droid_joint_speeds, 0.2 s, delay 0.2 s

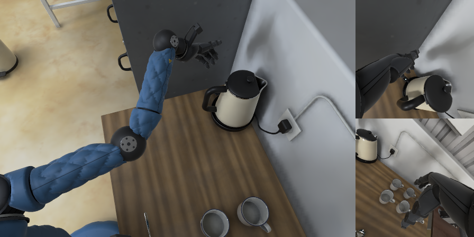R joints 132 13 -77 92 -96 102 -102, 510 2 387, 0 0 -100, 100 0 0, 96, tips 17 -13 122, 29 106 123, 6 107 125, -18 107 121. L joints 97 5 65 58 143 80 -140, 754 525 245, 63 -54 -56, -33 -84 43, 0, tips 67 -95 79, 27 -81 105, 6 -85 111, -16 -79 106. Torso joints 229. Camera 487 56 874, 12 44 -89, 96 -28 -1

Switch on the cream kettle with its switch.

[0.00, 0.00, 0.00, 0.01, 0.00, 0.00, 0.00, 0.00, 0.000, 0.000, 0.000, 0.000, 0.000, 0.000, 0.000, 0.000, 0.000, 0.000, 0.000, 0.000, 0.00, -0.01, -0.01, 0.01, 0.00, 0.01, 0.00, 1.00, 0.000, 0.000, 0.000, 0.000, 0.000, 0.000, 0.000, 0.000, 0.000, 0.000, 0.000, 0.000, 0.000]
